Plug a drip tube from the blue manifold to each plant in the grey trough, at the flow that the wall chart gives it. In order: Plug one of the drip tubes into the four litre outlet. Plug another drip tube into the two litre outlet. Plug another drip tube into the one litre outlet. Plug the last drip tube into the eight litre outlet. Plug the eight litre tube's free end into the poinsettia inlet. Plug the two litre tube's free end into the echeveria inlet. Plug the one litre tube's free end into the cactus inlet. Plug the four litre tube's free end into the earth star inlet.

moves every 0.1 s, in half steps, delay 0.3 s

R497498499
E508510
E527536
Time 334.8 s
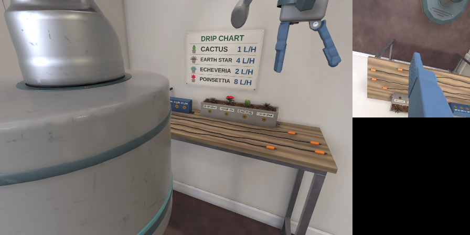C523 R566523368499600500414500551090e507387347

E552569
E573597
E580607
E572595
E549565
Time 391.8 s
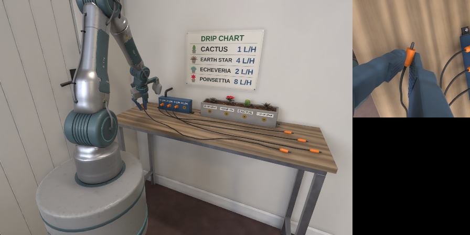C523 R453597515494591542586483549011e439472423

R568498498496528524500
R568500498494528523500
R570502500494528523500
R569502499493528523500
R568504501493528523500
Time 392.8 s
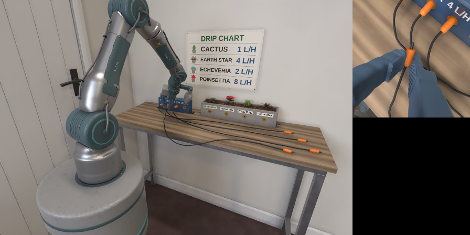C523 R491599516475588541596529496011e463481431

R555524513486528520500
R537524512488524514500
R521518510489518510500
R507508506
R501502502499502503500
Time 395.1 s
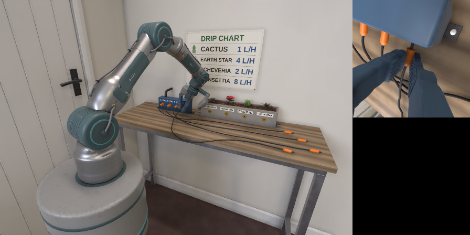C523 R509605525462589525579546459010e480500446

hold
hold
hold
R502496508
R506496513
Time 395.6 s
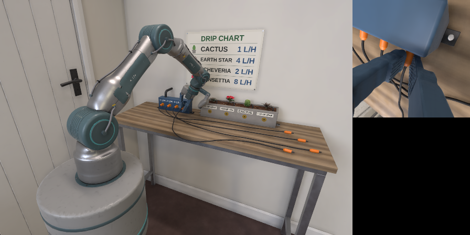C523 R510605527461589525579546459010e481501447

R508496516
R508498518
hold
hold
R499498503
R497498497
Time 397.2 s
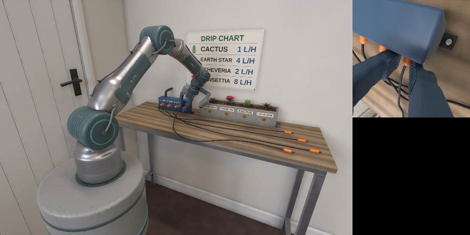C523 R510605528462589525579546459019e481502448

R514470458508490494500
R515468441517482488500
R518472431522478484500
R521476426523474482500
R524480427521472482500
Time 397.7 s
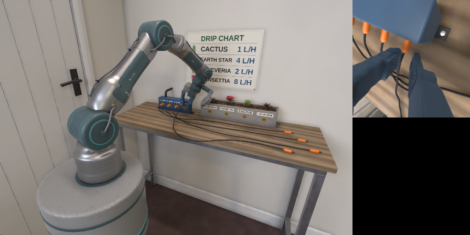C523 R513600522463589527582545465019e481498444

R523484427519472480500
R522484427517472478500
R522486425516472477500
R524486425515472476500
R524488425513472475500
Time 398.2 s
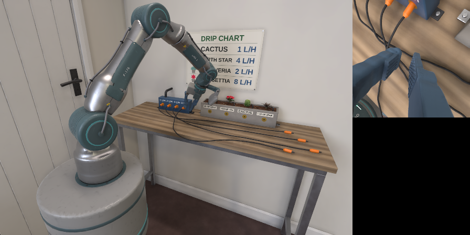C523 R519595503470588537594535494019e478487429

R522488424510472474500
R523490423510472473500
R522490424508472473500
R523490425506472473500
R523490425504472472500
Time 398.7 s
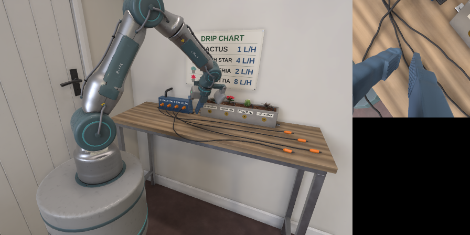C523 R526592482480588542597510524019e473479415

R524492424502472471500
R524494423499472471500
R525494423497472471500
R524494424496472472500
R524494422493472471500
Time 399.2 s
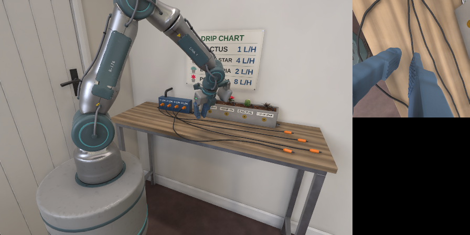C523 R533591463492590543587485547019e469475405

R524494423492472471500
R522494422489472472500
R524496423490474473500
R524498423488474473500
R523498425485474473500
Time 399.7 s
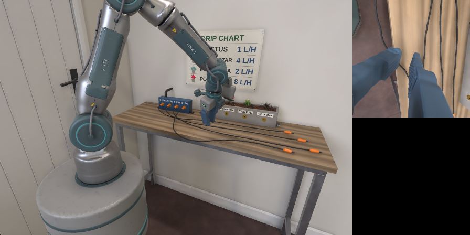C523 R539590445503592538569470566019e465473399

R519500443486480478500
R511502463489486484500
R504502483492492491500
hold
hold
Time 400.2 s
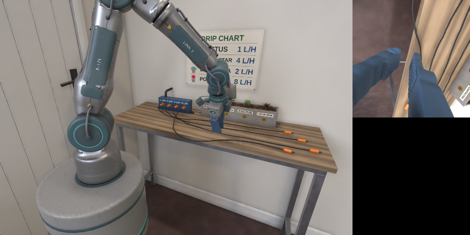C523 R545590428516594531546465582019e461471394

B501500500
B509496500
B523490500
B536484500
B542482500
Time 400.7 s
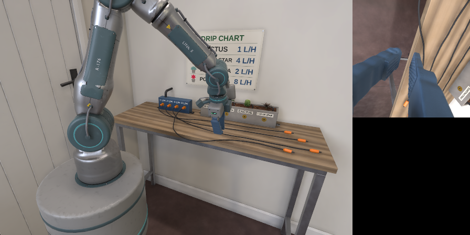C523 R546590427518594529542466584019e462471395

R500498500 B540483500
B529488500
hold
R492494495502500499500
hold
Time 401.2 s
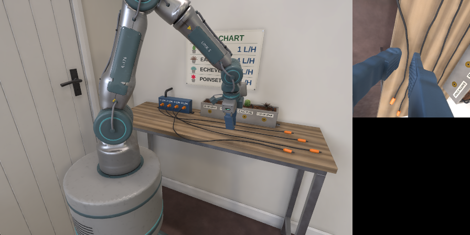C523 R562591438517594529543466584019e475471405

hold
hold
hold
hold
R519496489502502499500
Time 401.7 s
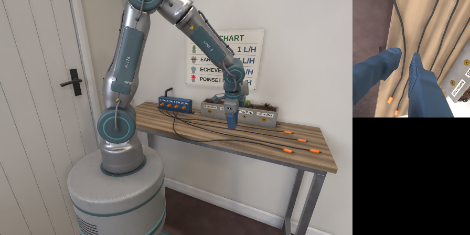C523 R563590439518594529543466584019e478471407

R541494475502506499500
R569494460502508499500
R588494452502510499500
R599496448501510497500
R600500447501510497500
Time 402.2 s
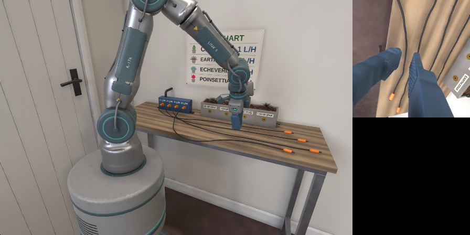C523 R569590436518594530545465582019e481472406

R598504448500510497500
R598510448500510497500
R598520454499512498500
R590526460499512498500
R566530477499508498500
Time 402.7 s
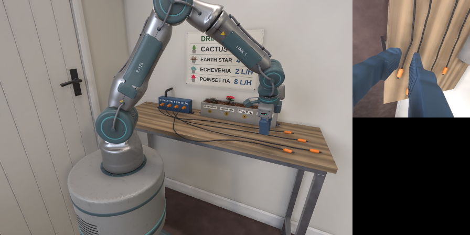C523 R594591423522593529551464578019e498479403

R538526489499506498500
R514514498
R503502500
hold
hold
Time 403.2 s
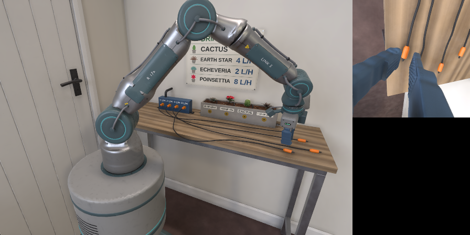C523 R612598416523594527557465574019e514490400

R501514504
R504532507501502499500
R508548512
R509550513
R509542513
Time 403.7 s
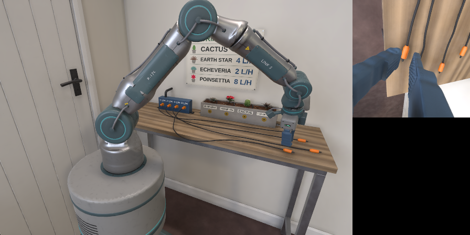C523 R613600416524593527557464574019e515491400

R507528510
R501516504
R499510501
hold
R499506501
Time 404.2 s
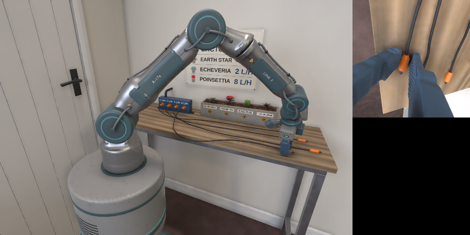C523 R615611419524593527558464573019e521496402

R499506501500500500497
hold
R499504501501500499482
R499504501
hold
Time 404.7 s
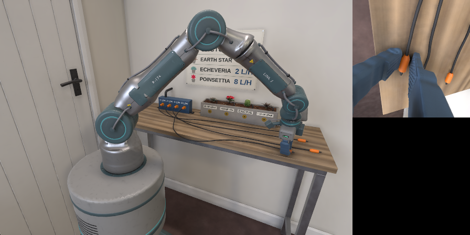C523 R615612419524594526558465574016e522497402

hold
R497500500500500500500
hold
hold
R491488502500498500500
R483476508501494501500
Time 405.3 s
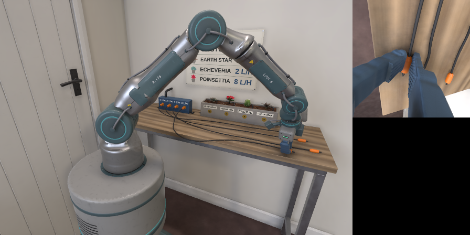C523 R615612419524593527558464573010e521497402

R468464521504482502500
R457464536505470503500
R453470546507462502500
R453476551507460503500
R451482554507462503500
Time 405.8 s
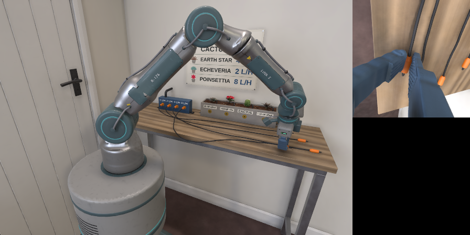C523 R610607424520593531549463579010e518494402

R452484555507462501500
R452486554506462499500
R454488555506460498500
R454490555506460498500
R455490555505462497500
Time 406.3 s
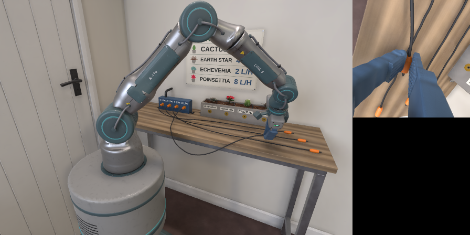C523 R598603437507591540520459589010e515491406

R453492555506462497500
R454494556504460496500
R457494556504460496500
R456494557504462496500
R456496557503462494500
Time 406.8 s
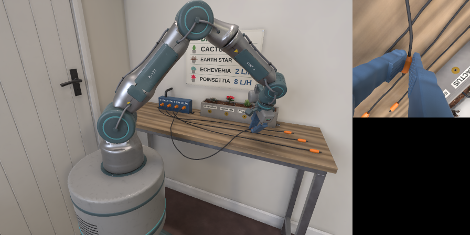C523 R588601450496590544490455589010e513490410

R456498556503462495500
R457498557502462494500
R459498556501462496500
R460500557500462496500
R460500556500462496500
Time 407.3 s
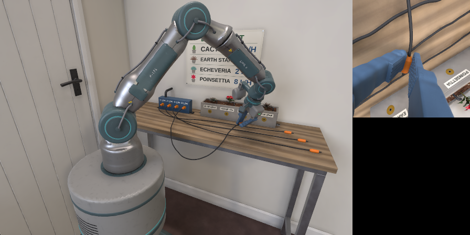C523 R576601467484589543456455577010e511490418

R461502556500460496500
R464504558500460497500
R467508558497462497500
R473508557497464497500
R482508543499468499500
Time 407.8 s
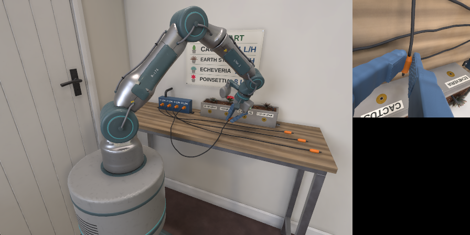C523 R568602480475590536432457560010e510491426

R493506526497476500500
R498502511
R498498504500496500500
hold
hold
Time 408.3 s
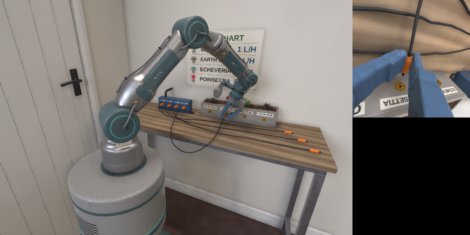C523 R564605491467591525418460540010e512496435

R502496508498500501500
R506494517494500501500
R508492521492500502500
R508492521492500502500
R507494515497500502500
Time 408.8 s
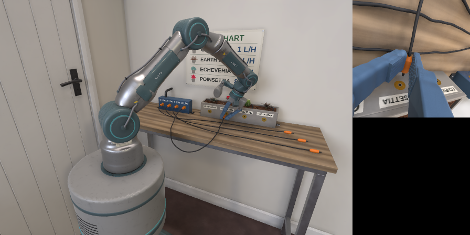C523 R564604493466591523418459540010e514499437

R506496513
R505496511
R502498511
hold
hold
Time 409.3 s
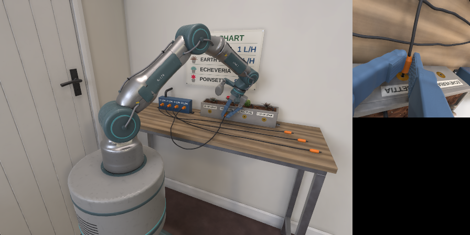C523 R567603497465591520418459541010e515502440

R499498503
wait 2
R501498509
R504498514
R506498517
R506498517
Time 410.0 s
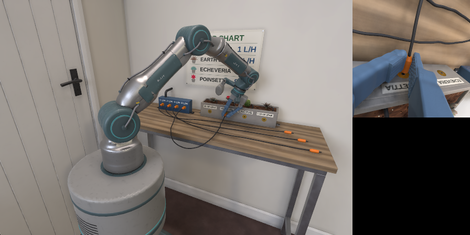C523 R567603497465591520419459541010e516503441

R505498516
hold
R500498504
R496498498
hold
hold
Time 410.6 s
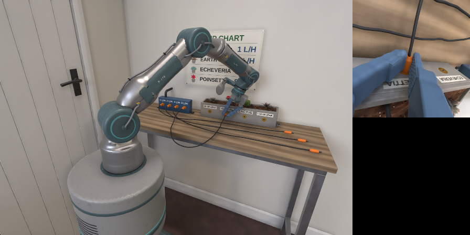C523 R568603499464591519419459541010e517505442

R495498499500500500510
R494498499500500500509
hold
hold
R499494498
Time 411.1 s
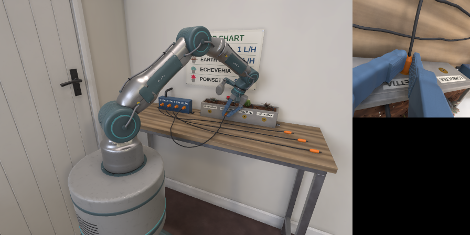C523 R568604499465591520418459541010e516504442

R499486498
R501476494
R511468479502506499500
R522466463503514501500
R536468449503524501500
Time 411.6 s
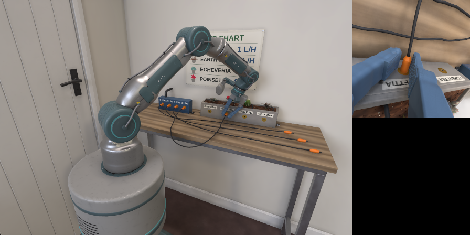C523 R568603499465591520419459541019e516503442

R546474443504534502500
R553478440504538502500
R557482440504540502500
R559484443503540503500
R558488442502540504500
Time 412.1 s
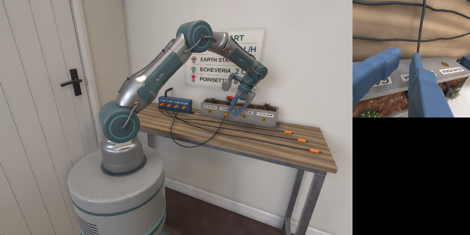C523 R575596489468591528426458553019e516499434

R560490442500538503500
R560492443499538502500
R560492444498540504500
R562494442498540504500
R562494442497540501500
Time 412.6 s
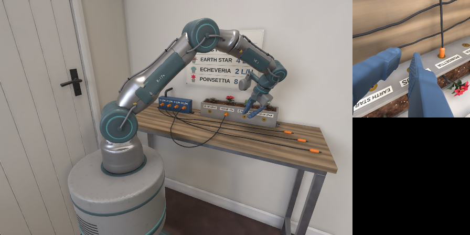C523 R591593475477589540451454574019e521500423

R562496443498538501500
R561498444496538501500
R563500443496540501500
R565500445494540500500
R564502444494540500500
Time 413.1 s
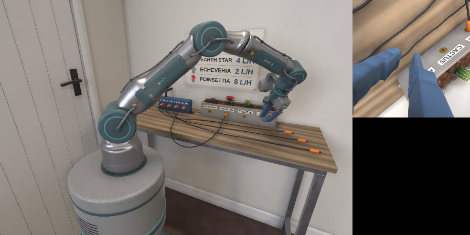C523 R609592459490589544484455588019e527504414

R565504444494538498500
R565506445494538497500
R565510448493540495500
R562514454494538493500
R548516466494532494500
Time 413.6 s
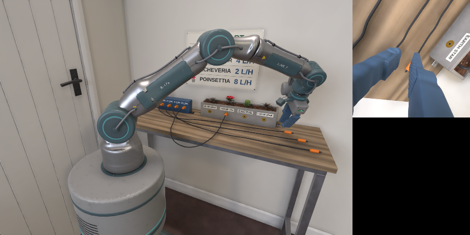C523 R624593446503591541513459590019e531509410

R529516481496524495500
R511508495496514497500
hold
hold
hold
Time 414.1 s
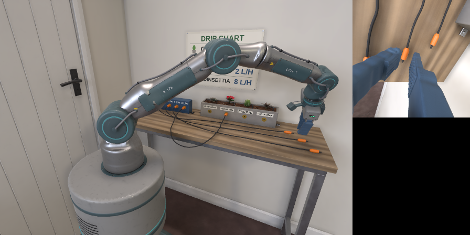C523 R638597436517593533538463585019e535515408

R502514503
R506532510
R510552517
R512554521501502497500
R508546518
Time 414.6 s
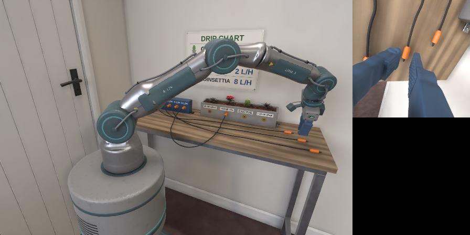C523 R639600436518593532540463584019e536517408

R503528512499500498497
R501514506500500500497
R501508502
hold
hold
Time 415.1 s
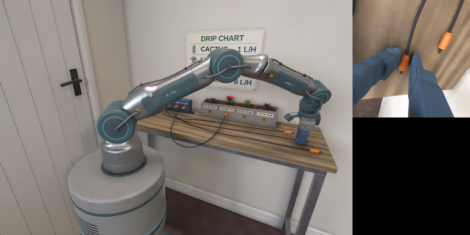C523 R642611440519593532540463584016e539523411

hold
hold
R497502499
R497502499499500498485
hold
hold
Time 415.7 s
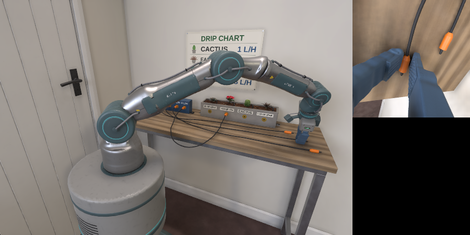C523 R642612440518593532540463584015e540524411

hold
hold
hold
R486480499503496501500
R471460505503492501500
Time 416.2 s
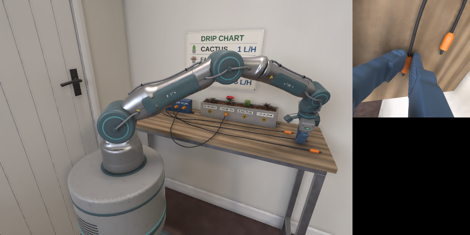C523 R642612440519593531540464584010e539523411

R444444518503482501500
R416446535504470503500
R402456545506462504500
R399466550508458503500
R398474553507458502500
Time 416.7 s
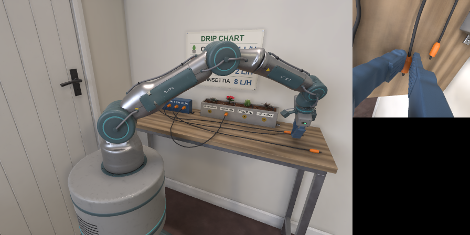C523 R635605443516593534533462587010e536516411

R397478555506458500500
R397482555504460499500
R398484557504460500500
R399488556504458498500
R397490557504458498500
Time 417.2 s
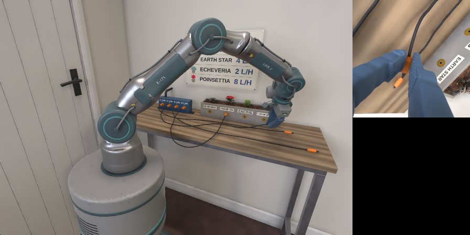C523 R607598457501590543498457590010e521498414

R399494558504458498500
R399494559503460496500
R400496559503460497500
R400498559501460496500
R402502558501458496500
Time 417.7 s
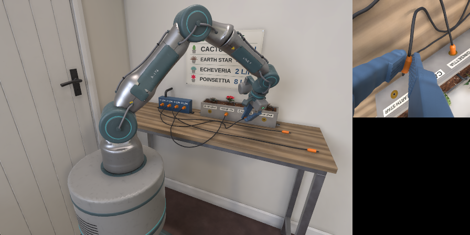C523 R582596472488589543464455582010e511490420

R403504560500458496500
R405508561499460497500
R408512563499460497500
R413520564498460499500
R422524561497462497500
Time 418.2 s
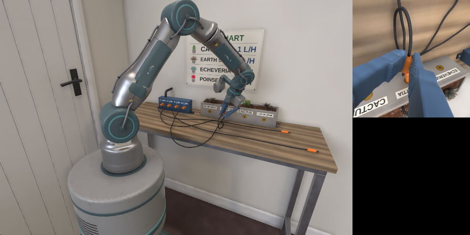C523 R557597488477590537436457564010e501485428

R447526549499468499500
R472524533499476498500
R492514516500486500500
hold
hold
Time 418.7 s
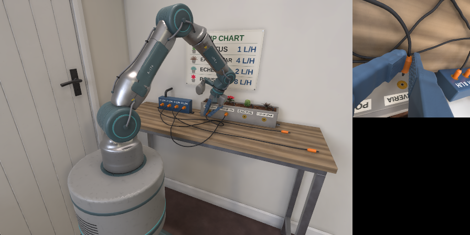C523 R541603501469591527419460543010e499487437

hold
R497498499
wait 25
R498498501
R503496508497500502500
R508496516495500503500
R512494523492498503500
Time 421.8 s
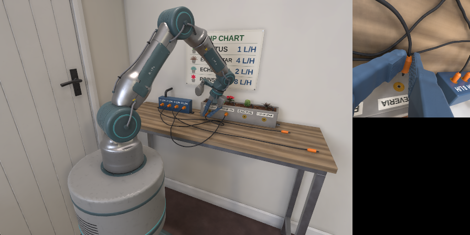C523 R541605502468591526418460540010e500489440

R509494522494498502500
R507496519497500502500
R504496514
R505498511
R504496510
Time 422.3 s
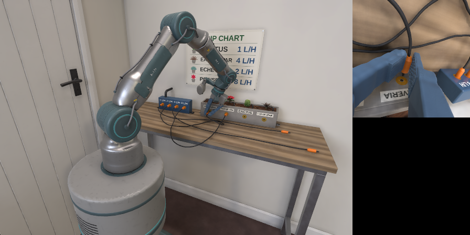C523 R543604506466592521418460541010e502492443

hold
hold
hold
R503498508
R506498513
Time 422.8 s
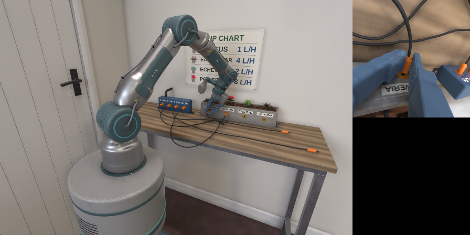C523 R545604509465591521419459542010e504494445

R506498517
R506498517
R506498517
R503498508
R499498503
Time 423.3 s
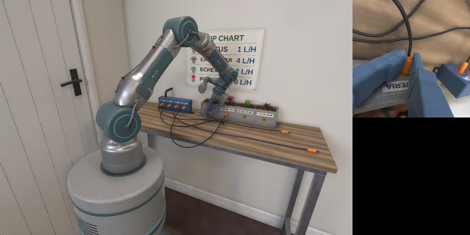C523 R546604510465591521419460542010e504496446

R496498498
R495498496
hold
hold
R496498498500500500510
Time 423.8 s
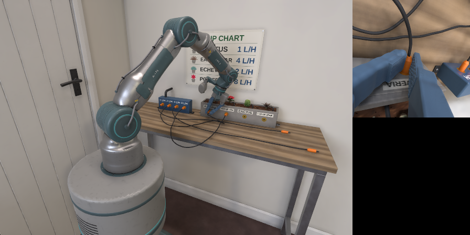C523 R546604511466591521419460542010e504495446

R496498498500500500509
hold
hold
R499492498
R498482497
R506472487500502500500
